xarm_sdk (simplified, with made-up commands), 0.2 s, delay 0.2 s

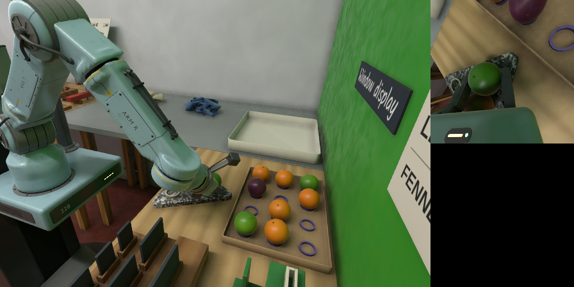R 617 73 37, 24 67 -70, 80 -55 -25, 51. Base. Camera 773 -408 426, -29 85 -45, 94 33 2
arm.set_servo_cartesian([617.0, 73.4, 36.9, -160.3, -41.6, 42.2])
arm.set_gripper_position(601)
base.move(0.0, 0.0, 0.0)

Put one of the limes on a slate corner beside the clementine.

arm.set_servo_cartesian([617.0, 73.3, 37.1, -160.3, -41.6, 42.3])
arm.set_gripper_position(684)
base.move(0.1, 0.0, 0.0)
